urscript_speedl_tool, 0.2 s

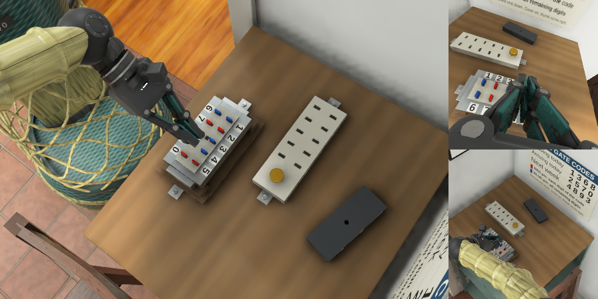R -146 743 318, 59 67 -45, -60 -1 -80, 3. Camera 858, -11 93 36, 99 11 0

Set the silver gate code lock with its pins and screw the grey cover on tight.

speedl(in_tool([-0.021, -0.004, 0.018, 0.00, 0.00, 0.00]), a=5)
rq_move(255)
